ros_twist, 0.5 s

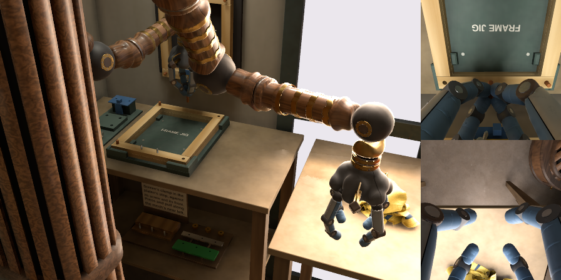R 267 -607 137, 0 0 -100, 63 77 0, 65, tips 0 -42 179, 42 0 179, 0 42 179, -42 0 179. L 721 109 138, -1 1 -100, -78 63 1, 3, tips 0 11 177, 11 0 178, 0 -11 178, -11 0 178. Base. Camera -626 -723 895, 75 41 -52, 48 -88 -1

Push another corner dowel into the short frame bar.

right_twist: {linear: {x: 0.000, y: 0.000, z: 0.000}, angular: {x: 0.00, y: 0.00, z: 0.00}}
right_gripper: {position: 0.065}
right_thumb: {thumb_x: 0.000, thumb_y: 0.000, thumb_z: 0.000}
right_index: {index_x: 0.000, index_y: 0.000, index_z: 0.000}
right_middle: {middle_x: 0.000, middle_y: 0.000, middle_z: 0.000}
right_ring: {ring_x: 0.000, ring_y: 0.000, ring_z: 0.000}
left_twist: {linear: {x: 0.069, y: -0.189, z: -0.020}, angular: {x: 0.00, y: 0.00, z: 0.00}}
left_gripper: {position: 0.000}
left_thumb: {thumb_x: 0.000, thumb_y: 0.000, thumb_z: 0.000}
left_index: {index_x: 0.000, index_y: 0.000, index_z: 0.000}
left_middle: {middle_x: 0.000, middle_y: 0.000, middle_z: 0.000}
left_ring: {ring_x: 0.000, ring_y: 0.000, ring_z: 0.000}
cmd_vel: {linear: {x: 0.000, y: 0.000}, angular: {z: 0.000}}
